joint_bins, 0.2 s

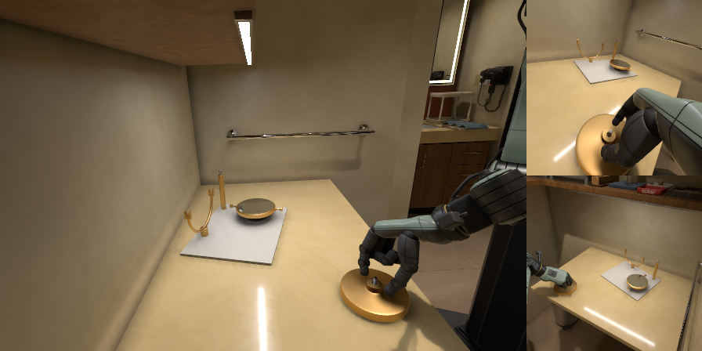R joints -33 1 107 -42 -99 106, 531 117 44, 36 9 -93, 25 -97 0, 27, tips 19 24 149, 20 88 150, 8 53 86, -14 48 77. Torso joints 668. Base. Camera 830 502 426, -16 -93 -33, -98 19 -4

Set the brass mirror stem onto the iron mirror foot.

130 129 142 125 118 114 59 128 128 128 128 128 128 128 128 129 128 128 130 128 128 128 128
